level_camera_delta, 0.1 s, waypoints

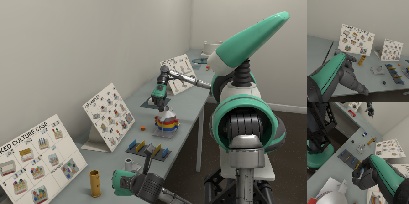R 40 635 1522, -1 100 -1, -33 -1 -94, 11, tips 16 29 124, 15 65 125, 6 44 62, -10 42 56, -22 42 51. L -83 586 810, 15 57 81, 98 1 -18, 68, tips 15 9 124, 15 -103 125, 6 -44 74, -10 -40 66, -21 -39 60. Base. Camera 828, 0 36 93, 100 1 0

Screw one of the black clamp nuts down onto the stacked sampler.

R507511522501484500489t501512497i502488496m500500500r500500501l500500500 L500500500499500499501t500500500i500500500m500500500r500500500l500500500 B500500500
